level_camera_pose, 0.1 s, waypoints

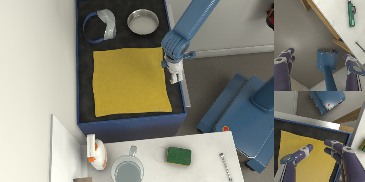R 145 942 490, 8 100 6, 34 3 -94, 28, tips 0 -25 146, 12 20 147, -12 20 147. L 588 917 -56, 0 100 -1, -78 0 63, 126, tips 0 75 145, 12 -74 147, -12 -74 147. Camera 1125, 0 92 40, 100 0 0
R536736372508600506534503406028t500500500i500500500m500500500 L647729236500600499422500563126t500500500i500500500m500500500

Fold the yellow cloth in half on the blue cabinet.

R534738367507600505533503406017t500504499i500497499m500497499 L647729236500600500422500563126
